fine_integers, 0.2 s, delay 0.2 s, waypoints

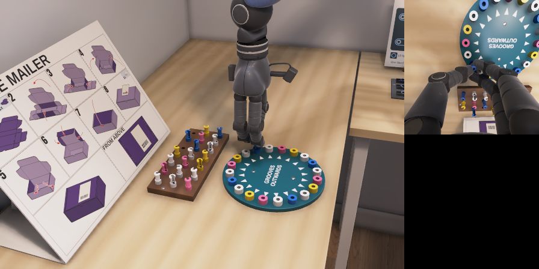R 672 -212 48, -5 3 -100, 4 100 3, 0, tips 0 -6 176, 15 12 178, -15 4 175. Base. Camera 477 541 538, 33 -78 -53, -93 -36 -5
67235,-21227,4793,-592,-30922,-507,0,0,-638,17561,1517,1172,17792,-1517,421,17524,0,0,0

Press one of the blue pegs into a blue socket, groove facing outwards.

67215,-21189,3481,-725,-30979,-470,52,0,834,16831,1517,-567,17052,-1517,-370,17148,-45,-1,-2
